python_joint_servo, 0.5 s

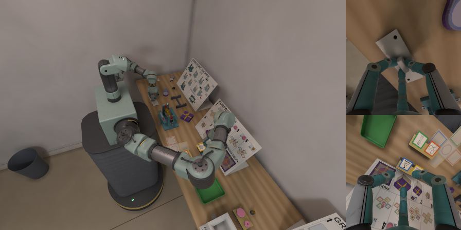R joints 118 58 -112 105 -110 108 99, 463 -338 221, 0 0 -100, 0 100 0, 44, tips 0 -30 146, 26 15 147, -26 15 147. L joints 56 76 -72 129 -137 100 23, 335 363 26, 0 0 -100, 100 2 0, 18, tips 0 11 147, 15 -13 147, -15 -13 147. Torso joints 387. Base. Camera 40 -667 1008, 29 60 -75, 92 -39 4
right.servo_j([2.066, 1.005, -1.946, 1.826, -1.918, 1.889, 1.735])
right.gripper.move(0.044)
right.move_thumb(0.000, -0.030, 0.146)
right.move_index(0.026, 0.015, 0.147)
right.move_middle(-0.026, 0.015, 0.147)
left.servo_j([0.983, 1.329, -1.262, 2.256, -2.387, 1.743, 0.402])
left.gripper.move(0.018)
left.move_thumb(0.000, 0.011, 0.147)
left.move_index(0.015, -0.013, 0.147)
left.move_middle(-0.015, -0.013, 0.147)
torso.move(0.387)
base.move(0.000, 0.000, 0.000)

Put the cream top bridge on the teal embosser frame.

left.servo_j([1.045, 1.343, -1.235, 2.284, -2.354, 1.821, 0.371])
left.gripper.move(0.002)
left.move_thumb(0.000, -0.004, 0.135)
left.move_index(0.012, 0.006, 0.143)
left.move_middle(-0.012, 0.006, 0.143)
